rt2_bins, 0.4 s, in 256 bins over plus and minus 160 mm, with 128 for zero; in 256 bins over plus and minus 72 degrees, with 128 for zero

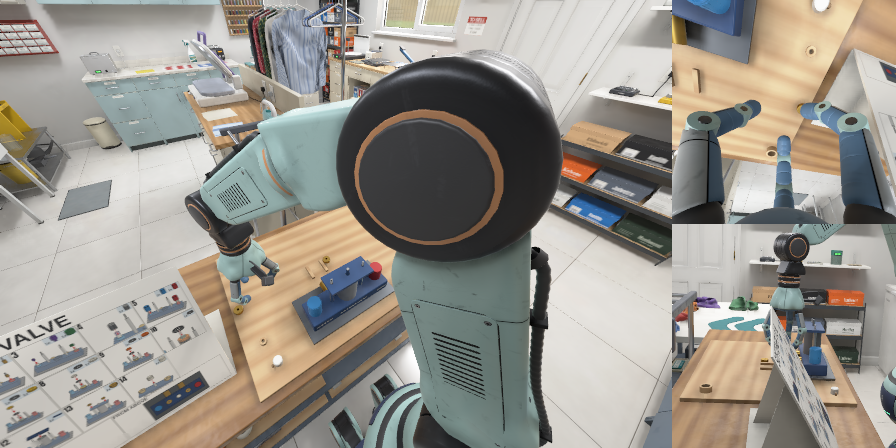R 395 178 148, 2 4 -100, 22 98 4, 50, tips 0 -38 147, 26 15 147, -26 15 147. Base. Camera 43 165 634, 60 -39 -69, -55 -84 0

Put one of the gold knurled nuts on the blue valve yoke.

0 149 161 96 132 127 159 204 128 134 127 125 126 127 132 126 127 128 128 128
